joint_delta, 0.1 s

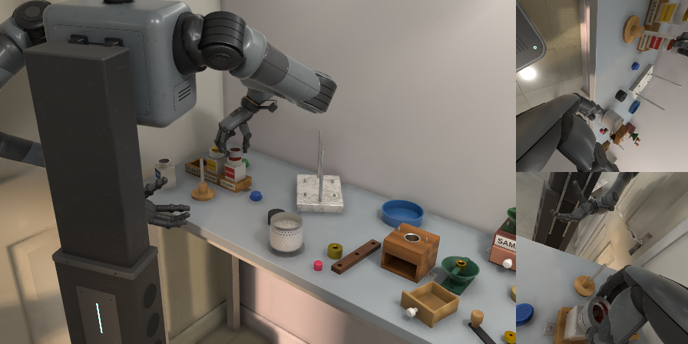R joints 42 43 -57 94 96 -78 -83, 458 -85 125, 0 1 -100, -64 76 1, 42, tips 17 12 124, 26 72 125, 6 71 124, -14 43 56. L joints -57 30 -41 123 96 -31 42, 99 -67 143, 20 -91 35, -35 27 90, 96, tips 17 13 122, 29 -106 123, 6 -107 125, -18 -107 121. Torso joints 867. Base. Camera -967 -680 818, 84 30 -45, 34 -94 0

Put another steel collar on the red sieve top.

R497494496489495504492485t501518498i500492499m500492498r500500500 L500500500500500500499500
